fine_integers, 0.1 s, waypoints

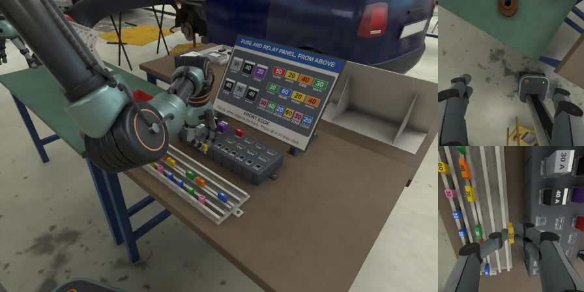R 411 -388 954, 9 -4 -100, 89 -44 9, 2, tips 0 -11 144, 12 9 146, -12 9 146. L 514 360 1084, 0 0 -100, 0 -100 0, 126, tips 0 75 145, 12 -74 147, -12 -74 147. Base. Camera -226 -625 1442, 78 23 -59, 29 -96 1
41091,-38770,95400,25991,16178,799,241,0,-1062,14404,1152,885,14573,-1151,891,14588,51441,35992,108371,31410,-2,-34,12610,0,7515,14544,1151,-7408,14653,-1152,-7408,14653,0,0,0

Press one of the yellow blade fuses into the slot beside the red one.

46655,-44120,95607,25931,16260,760,0,0,1858,12545,1151,-1373,13370,-1151,-1421,13375,51399,35998,108394,31407,-2,-17,12610,0,7516,14543,1151,-7410,14652,-1151,-7410,14652,-7,-11,1
